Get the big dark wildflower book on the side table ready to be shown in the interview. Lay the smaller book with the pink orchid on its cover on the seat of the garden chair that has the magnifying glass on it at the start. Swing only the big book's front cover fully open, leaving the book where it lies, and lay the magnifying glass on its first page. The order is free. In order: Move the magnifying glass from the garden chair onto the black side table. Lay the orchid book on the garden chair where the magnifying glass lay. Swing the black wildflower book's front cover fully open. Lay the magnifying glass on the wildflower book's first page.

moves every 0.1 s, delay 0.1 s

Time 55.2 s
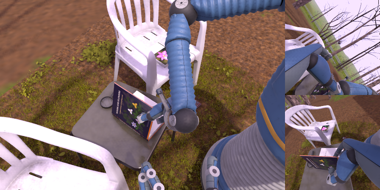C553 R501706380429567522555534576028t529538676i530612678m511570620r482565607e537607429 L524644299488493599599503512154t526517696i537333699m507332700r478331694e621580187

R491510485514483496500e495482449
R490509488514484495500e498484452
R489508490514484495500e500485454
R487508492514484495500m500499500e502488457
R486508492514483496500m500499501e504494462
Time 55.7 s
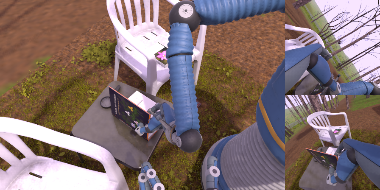C553 R497710375428567519538514592028t529538676i530612678m511570619r481565607e537599408 L524644299488493599599503512154t526517696i537333699m507332700r478331694e621580187

R484509493513483496500
R484510493513483496500
R484512492513483496500
R483513490513483497500m500501500
R483514487513483497500
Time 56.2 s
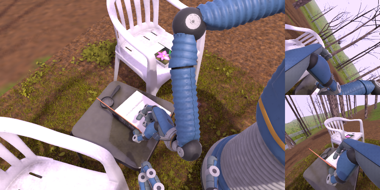C553 R489715371428567515513492599028t529538676i530612678m511569620r481565607e539601397 L524644299488494599599503512154t526517696i537333699m507332700r478331694e621580187

R482514486513483498500
R483516484513482498500
R484518483513482498500t501500500
R486520484513482498500
R487520484513482498500
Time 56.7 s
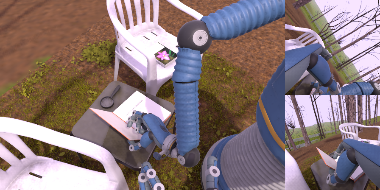C553 R481722364427567510487472595028t530537676i530612678m511570620r481565607e543607386 L524644299488494599599503512154t526517696i537333699m507332700r478331694e621580187

R489521485513481498500t500501500
R490521487513481498500
R492521488512482499500
R494520490511484499500e510524495
R497518492510486499500t499501499e509522497
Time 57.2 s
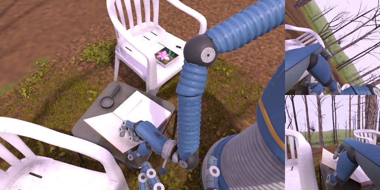C553 R475733357426568504461453579028t530538676i530612678m511570620r481565607e548614380 L524644299488494599599503512154t526517696i537333699m507332700r478331694e621580187

R498515494509488499500e507519500
R499514496507489500500
R500513496506490500500
R501513496506490499500
R501512496507490499500
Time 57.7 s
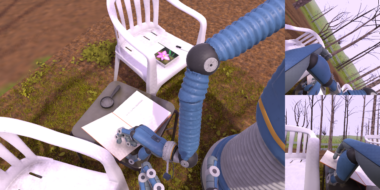C553 R474739354426568501449444565027t529538675i530612678m511570620r481565607e551620379 L524644299488494599599503512154t526517696i537333699m507332700r478331694e621580187

R501513496507490499500t500501499
R501513497507490500500t500502499
R501511497507490500500t500500501
R501508498507490500500t500499501
R502505497507489500500i500500501
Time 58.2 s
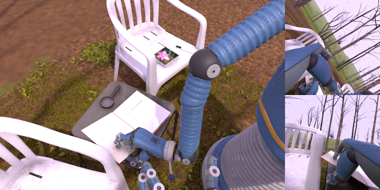C553 R473744353426568498441437551027t529539675i530613677m511570620r481565607e553624378 L524644299488494599599503512154t526517696i537333699m507332700r478331694e621580187

R503505496507490499500i500499501
R507504493506492499500i500498501
R511501491504495499500
R514499489501499497500i500498500
R513498491499502494500i500498500
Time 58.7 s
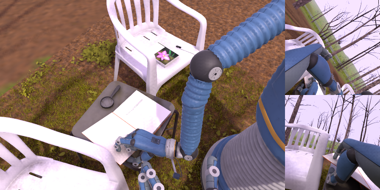C553 R476745349427569495435434538028t529538676i530613679m511570620r481565607e553623376 L524644299488494599599503512154t526517696i537333699m507332700r478331694e621580187

R510499493498504490500
R506499497497506488500
R505500500497506485500i500498499
R504500502497507485500
R504502502497506484500
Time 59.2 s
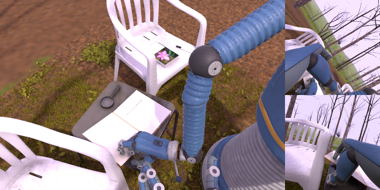C553 R480746347438579498429445544027t529538676i530611678m511570620r481565607e549614377 L524644299488494599599503512154t526517696i537333699m507332700r478331694e621580187

R504504502497506484500
R502505503497506485500i500501500
R501505503497506486500i500501500
R500504502498505489500
R500503502498504491500
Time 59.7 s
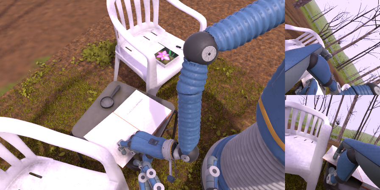C553 R482749348457590499424464553027t529538676i530612678m511570620r481565607e545607382 L524644299488494599599503512154t526517696i537333699m507332700r478331694e621580187

R501502501499502494500
hold
hold
hold
R507494496
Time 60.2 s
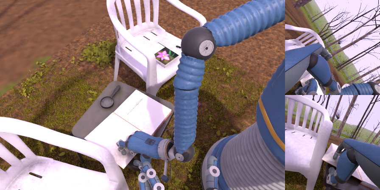C553 R482751348463593500423469556027t529538676i530612678m511570620r481565607e544606383 L524644299488494599599503512154t526517696i537333699m507332700r478331694e621580187

R513489491i499500501
R517477488
R514468489i500500501
R509460494i500500499
R504457497i500500499
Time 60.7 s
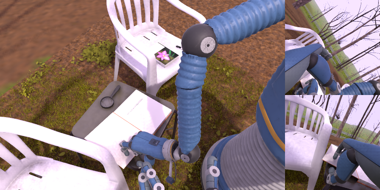C553 R487743345462593499423469556027t529538676i530612679m511570620r481565607e543598381 L524644299488493599599503512154t526517696i537333699m507332700r478331694e621580187

R501455503
R499456509500500500500
R496461526499500503500
R494469545498499507500
R492480561496498511500
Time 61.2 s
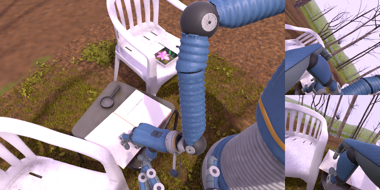C553 R487725348461592498423468556027t529538676i530612678m511570620r481565607e540582387 L524644299488493599599503512154t526517696i537333699m507332700r478331694e621580187

R491490570494497514500
R491497572492497515500e490513543
R491502573490497515500
R491504573489496513500
R490505574488496511500
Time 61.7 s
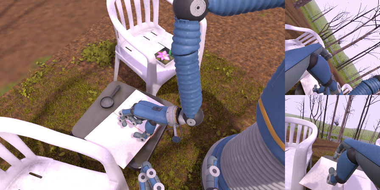C553 R481722379443580484428459556027t529538676i530612678m511570620r481565607e535584405 L524644299488494599599503512154t526517696i537333699m507332700r478331694e621580187

R490506574488495508500
R489506574488495504500
R488506573489494500500
R487506573491494495500
R486506572494495490500
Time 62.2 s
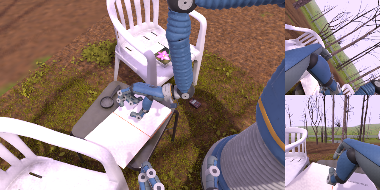C553 R476724405440573467425464556027t529538676i530612678m511570620r481565607e534587430 L524644299488494599599503512154t526517696i537333699m507332700r478331694e621580187

R485505571497495487500
R484504569501496484500
R484505569504496482500
R482505567508497481500
R482507566511497481500
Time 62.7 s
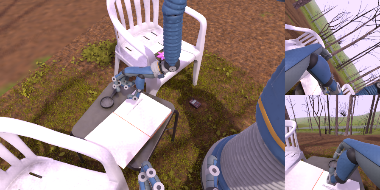C553 R470729434460582460415483550027t529538676i530612678m511570620r481565607e537576450 L524644299488494599599503512154t526517696i537333699m507332700r478331694e621580187

R481509563513498483500e501488501
R480511560513498485500e499500496
R479516551512499489500e497514491
R480520539511500492500e496524489
R483522519
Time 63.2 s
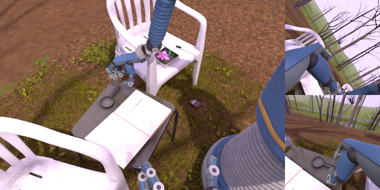C553 R463736461483594471410497544027t529538676i530612678m511570620r481565607e539575454 L524644299488494599599503512154t526517696i537333699m507332700r478331694e621580187

R486519503
R492512495
R496505494
hold
hold
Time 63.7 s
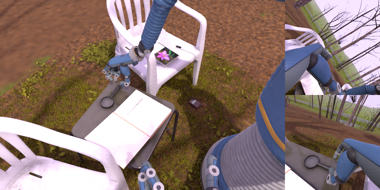C553 R458743464485596476410497544027t529538676i530612678m511570620r481565607e538582451 L524644299488494599599503512154t526517696i537333699m507332700r478331694e622580187

hold
hold
hold
hold
R501497498
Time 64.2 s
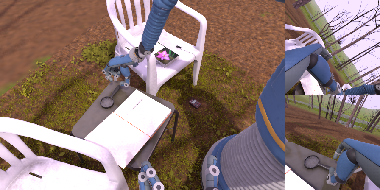C553 R458743463485596477410497544027t529538676i530612678m511570620r481565607e538582450 L524644299488494599599503512154t526517696i537333699m507332700r478331694e621580187

hold
hold
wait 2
Rt500504500i500495500
hold
hold
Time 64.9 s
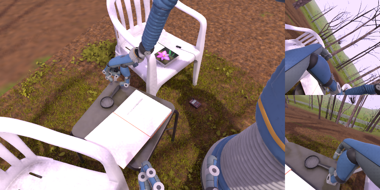C553 R458743463485596477410496544022t529541676i531608678m511570620r481565607e538582450 L524644299488494599599503512154t526517696i537333699m507332700r478331694e621580187

Rt500505500i500495500
Rt500503500i500498500m500500499
Rt501508498i501493498m500500496r500500497
Rt500501500i500499500m500500499r500500499
Rt500506498i501493498m500500497r500500497
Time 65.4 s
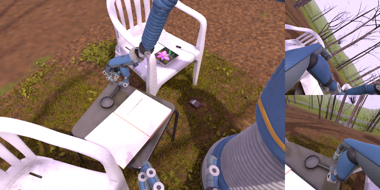C553 R458743463485596477410496544013t530548675i532603677m511570617r482565605e538582450 L524644299488494599599503512154t526517696i537333699m507332700r478331694e621580187

Rt500498501i500501501m500500503r500500502
Rt500501500i500497500m500500501r500500501
R498498494t500497502i500503502m500500503r500500502
R493501485i500502501r500500501
R488505474
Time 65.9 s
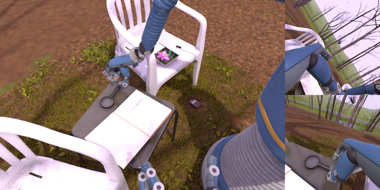C553 R457743461485596476410497544014t530547676i532603679m511570620r482565606e537582449 L524644299488494599599503512154t526517696i537333699m507332700r478331694e621580187

R484512467
R484517467
R488522474501501500500
R494522484
R498520493
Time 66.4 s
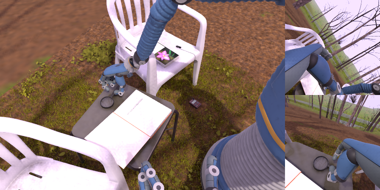C553 R451752449486596476411498545015t530546676i532604679m511570620r482565607e536591439 L524644299488494599599503512154t526517696i537333699m507332700r478331694e621580187

R500515498
R501512500
R501508500
R501504500
hold
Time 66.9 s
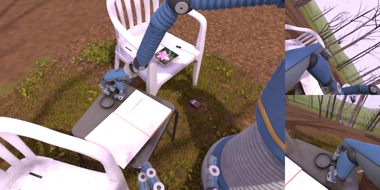C553 R451757449485596477411497545015t530546676i532604679m511570620r482565607e537598438 L524644299488494599599503512154t526517696i537333699m507332700r478331694e622580187

hold
R501498500
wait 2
Rt500506500i500496500
Ri500495500
Ri500495500
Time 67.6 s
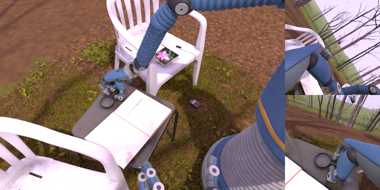C553 R451758449485596477411497545011t530549676i532602679m511570620r482565607e537598438 L524644299488494599599503512154t526517696i537333699m507332700r478331694e621580187

Ri501495500
Rt500501500i501495500
Rt500501500i501495500
Rt500503500i500495500
Rt499504500i500495500
